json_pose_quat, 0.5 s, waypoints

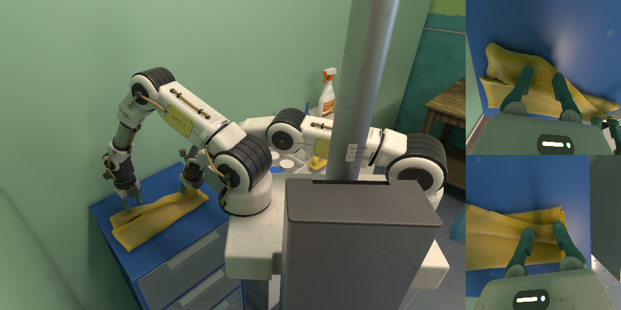R 307 408 48, 29 37 -89, 78 -63 -1, 30. L 228 585 37, 0 0 -100, 77 -64 0, 30. Camera -457 126 748, 80 12 -59, 10 -99 -6
{"right": {"position": [0.307, 0.408, 0.048], "rotation": [0.107, -0.877, -0.416, -0.214], "gripper": 0.030}, "left": {"position": [0.228, 0.585, 0.037], "rotation": [0.001, -0.906, -0.424, 0.002], "gripper": 0.030}}

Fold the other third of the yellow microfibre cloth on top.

{"right": {"position": [0.306, 0.408, 0.047], "rotation": [0.085, -0.912, -0.324, -0.236]}, "left": {"position": [0.226, 0.590, 0.036], "rotation": [0.000, -0.962, -0.271, 0.001]}}
